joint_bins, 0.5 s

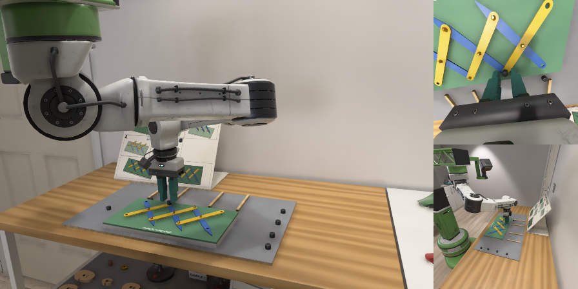R joints 43 86 -106 110 -99 77 -116, 717 79 55, 0 0 -100, -7 100 0, 25. Torso joints 415. Base. Camera -76 -484 461, 87 43 -25, 44 -90 -4

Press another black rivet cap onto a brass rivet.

111 123 141 115 131 141 217 67 130 128 128 128
